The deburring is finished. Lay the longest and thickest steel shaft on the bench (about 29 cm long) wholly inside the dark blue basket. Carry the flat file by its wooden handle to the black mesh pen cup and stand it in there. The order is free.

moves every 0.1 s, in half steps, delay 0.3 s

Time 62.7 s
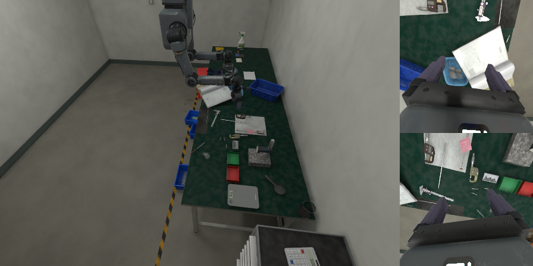C546 R573745573510599502526500403094e483700595 L566750691504599490407507535094e476704717

hold
B500499498
B501497492
B502493483
B502489474
B502486466
B503483459
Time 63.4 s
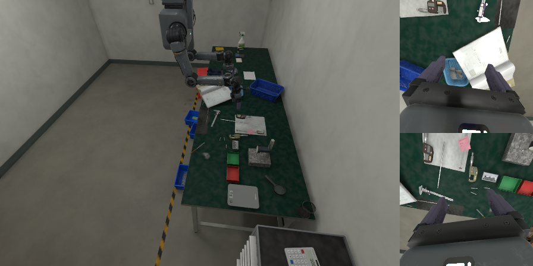C546 R572746570510599502524500403094e482700594 L567750689504599490407507536094e477704716

B504480452
B504477445
B504475439
B504473434
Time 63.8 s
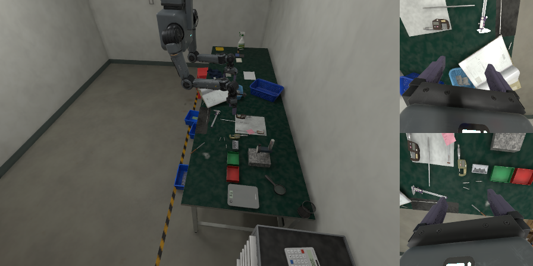C546 R561746551510599501514500401094e475700586 L569750670503599490412507546094e482704707

B504471430
B505469426
B505468423
B505467420
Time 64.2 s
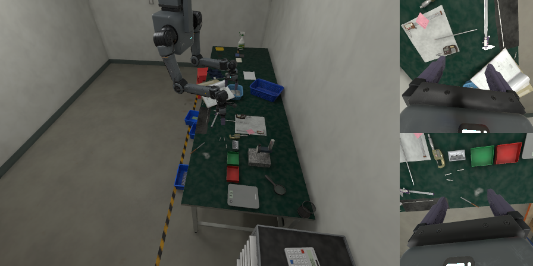C546 R534745517510599499492500400094e456700569 L568750631501599490424507565094e492704685

B505467418
B505466418
B505466419
B504467421
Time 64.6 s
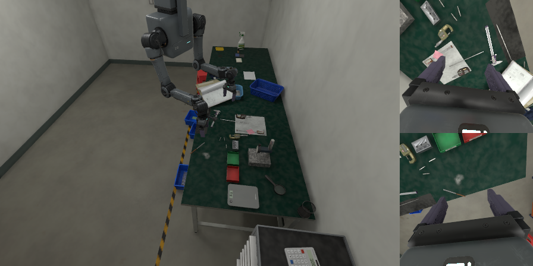C546 R501745491510599497471500404094e440700560 L559750595499599490439507579094e495704667

B504468423
B505470426
B505471429
B504473435
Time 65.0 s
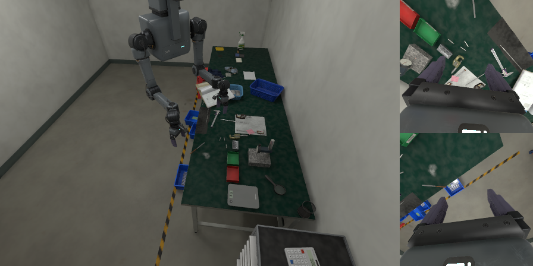C546 R457745470509599495448500414094e414700552 L538750557496599490461507592094e495704642

B504475440
B504478446
B504481453
B503484460
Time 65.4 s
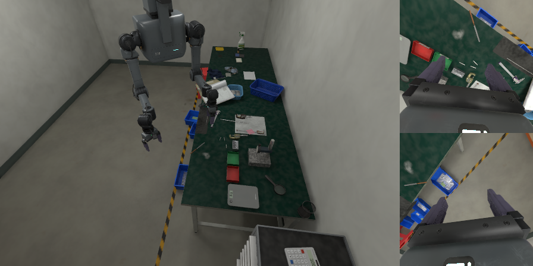C546 R416745461507599493431500427094e391700550 L514750529494599492481507598094e489704621

B502487468
B502490476
B501493484
B501497492
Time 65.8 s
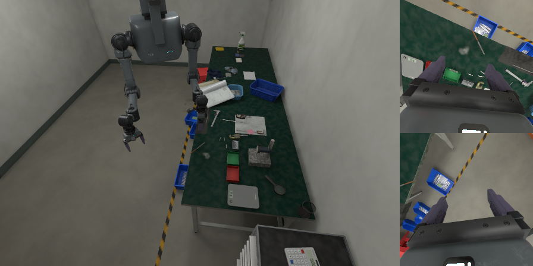C546 R387745460506599492421500438094e373700552 L494750513493599492495507600094e482704606

hold
hold
hold
hold
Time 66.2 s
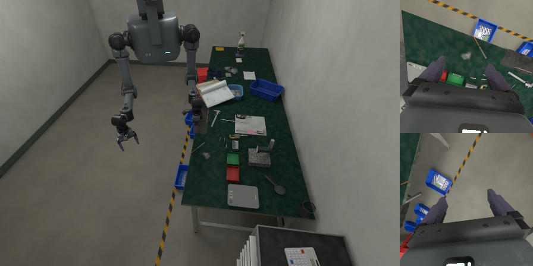C546 R381745461506599492420500441094e369700553 L489750510493599493499507600094e480704603

hold
hold
L500502500500502500500
L501506502501508497500
L505514506501516493500
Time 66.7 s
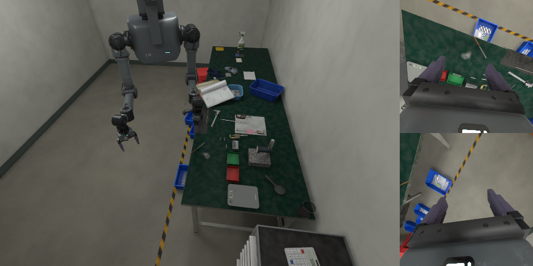C546 R382745461506599492420500441094e370700553 L490750510493599493498507600094e480704603

L510526511500526487500
L514536515501536484500
L518546522503546480500
L525556530504556478500
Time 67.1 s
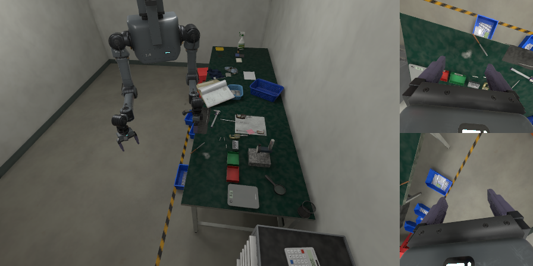C546 R382745461506599492420500441094e369700553 L490753511496600493508507599094e482704604

L534566543509564473500e564494528
L543572557511572469500e569490530
L554578569517578467500e574486534
L566582585525584465500e578480538
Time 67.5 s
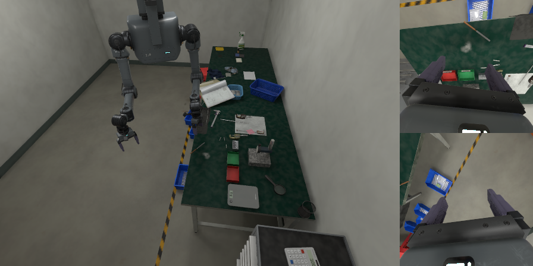C546 R382745461506599492420500441094e369700553 L495764516510599495545500590094e491704609

L580580598530588467500e581474539
L594576612536590466500e582466541
L607566625540592464500e581460539
L620554632545592465500e578454538
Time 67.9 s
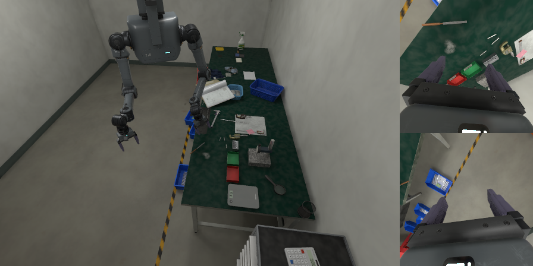C546 R382745461506599492420500441094e369700553 L508781533533594497584472546094e507701616

L630540638551590464500e577450537
L637524639554586465500e573446532
L639506635555582467500e567442530
L637490630556576469500e560440525
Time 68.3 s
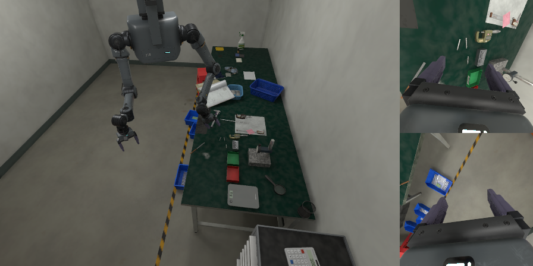C546 R382745461506599492420500441094e370700553 L532795561555584495579446471094e525692624

L630480622555570472500e554442522
L620470607550562474500e548444518
L608464595546554476500
L590462579542544481500
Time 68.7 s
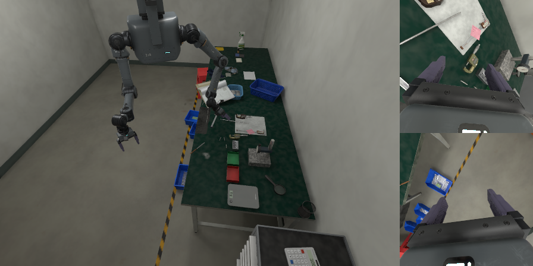C546 R382745461506599492420500441094e369700553 L563795590570571489530458414094e540679631

L575464563535536484500
L558470547525528487500
L536480531516518492500
L517490516509508495500
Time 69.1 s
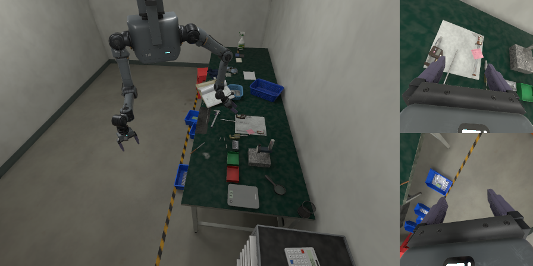C546 R382745461506599492420500441094e369700553 L585787609575564484488488401094e549668634

hold
hold
hold
hold
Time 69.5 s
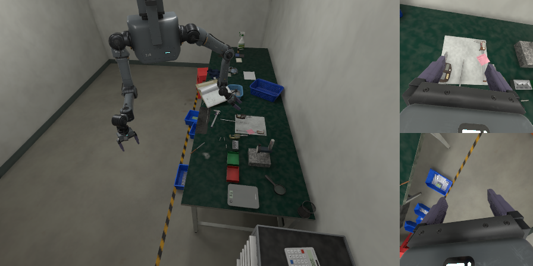C546 R382745461506599492420500441094e369700553 L592783615577562481476500403094e552664635

R500502500
R500508500e500508500 L500508500e501508502
R500520500e500520500 L500520500e501520502
R500532500e500534500 L498532501e501532502
R500542500e500540500 L500542500e500540500
R500550500e503542501 L500550500e496548500
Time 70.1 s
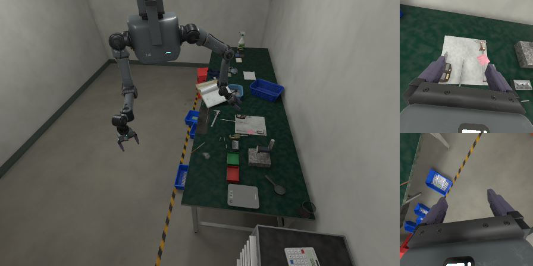C546 R382746461506599492420500441094e370701553 L592784615577561482477500403094e552664635

R500550500e503542501 L500552500e494550501
R500544500e501542502 L500546500e498544501
R500542500e500542500 L500540500e502540499
R500540500e500540500 L500540500e502538499
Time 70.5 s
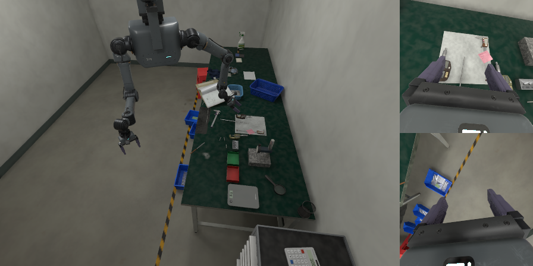C546 R382755461506599492420500441094e370709553 L592793615577562481477500403094e551673635

R500542500e500540500 L500542500e500540500
R500542500e500540500 L500542500e500540500
R500540500e500542500 L500538500e503538501
R500540500e500542500 L500542500e501540502
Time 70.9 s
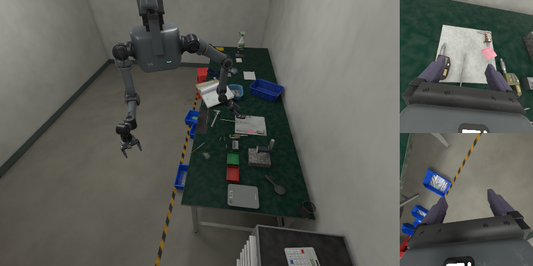C546 R382765461506599492420500441094e370718553 L592803615577561482477500403094e551683635

R500542500e500542500 L500542500e500540500
R500544500e500542500 L500544500e500542500
R500542500e500542500 L500542500e500540500
R500538500e500540500 L500538500e503538501
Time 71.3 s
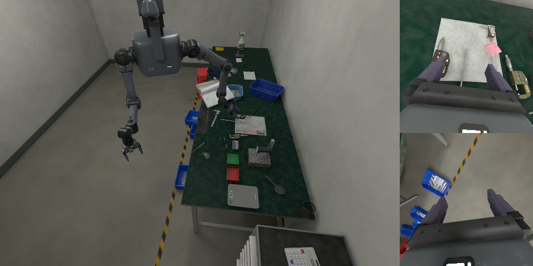C546 R382774461506599492420500441094e370727553 L592812615577561482477500403094e551692635

R500538500e500540500 L500538500e503538501
R500538500e497542499 L500538500e503538501
R500532500e495542498 L500532500e507532501
R500520500e495532498 L500522500e507520501
